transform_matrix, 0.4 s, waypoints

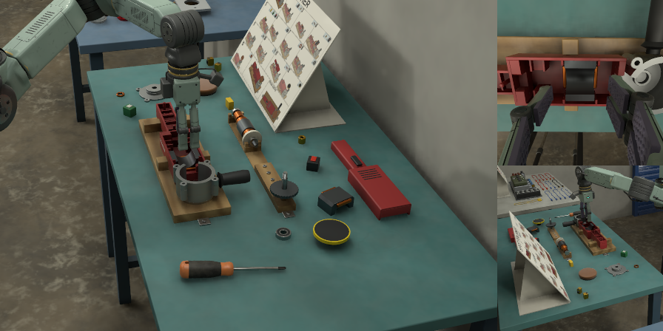R 648 -97 114, 0 0 -100, 9 -100 0, 64. Base. Camera 455 -1515 974, 19 81 -55, 98 -21 3
matrix: 0.996 0.089 0.002 0.648 0.089 -0.996 -0.004 -0.097 0.002 0.004 -1.000 0.114; gripper: 0.064
base: 0.000 0.000 0.000

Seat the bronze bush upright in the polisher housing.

matrix: 0.996 0.088 0.000 0.648 0.088 -0.996 -0.004 -0.097 0.000 0.004 -1.000 0.113
base: 0.008 -0.003 0.005
